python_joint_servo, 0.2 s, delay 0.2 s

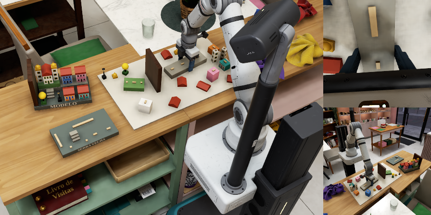R joints 9 43 105 0 31 76, 581 -77 25, 0 0 -100, -100 -10 0, 66. Torso joints 530. Base. Camera -591 812 1437, 54 -36 -76, -50 -86 5
arm.servo_j([0.149, 0.757, 1.839, 0.007, 0.544, 1.318])
arm.gripper.move(0.066)
torso.move(0.530)
base.move(0.000, 0.000, 0.000)

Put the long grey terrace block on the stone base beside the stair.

arm.servo_j([0.149, 0.753, 1.839, 0.006, 0.548, 1.316])
arm.gripper.move(0.052)
